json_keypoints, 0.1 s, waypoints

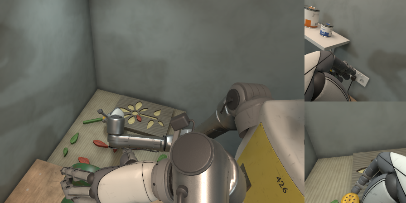R 525 -628 91, 51 -41 -76, -63 -78 -1, 17, tips 15 26 134, 16 70 135, 7 49 68, -11 47 60. L 512 -24 629, 34 -72 -60, -91 -42 0, 104, tips 9 10 133, 25 -112 135, 6 -113 135, -11 -113 131. Camera 475 233 1039, -15 -71 -69, -99 13 9
{"right": {"points": [463.3, -579.2, 182.2, 536.2, -613.6, 91.5, 512.9, -642.4, 91.2], "thumb": [14.5, 26.1, 134.1], "index": [16.4, 69.9, 135.4], "middle": [7.4, 48.6, 68.0], "ring": [-10.9, 46.8, 60.2]}, "left": {"points": [471.4, 63.4, 701.4, 455.6, -49.8, 629.4, 567.7, 2.6, 628.8], "thumb": [8.8, 9.9, 133.1], "index": [24.9, -112.5, 134.8], "middle": [6.5, -112.5, 135.3], "ring": [-11.4, -113.2, 131.3]}}

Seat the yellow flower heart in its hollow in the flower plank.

{"right": {"points": [403.7, -613.5, 184.5, 457.8, -661.7, 88.2, 441.0, -675.6, 88.2], "thumb": [15.5, 37.5, 131.5], "index": [18.2, 57.9, 132.2], "middle": [7.4, 48.7, 68.1], "ring": [-10.9, 46.3, 60.5]}, "left": {"points": [471.5, 63.0, 701.0, 455.9, -50.2, 629.2, 567.9, 2.3, 628.6]}}
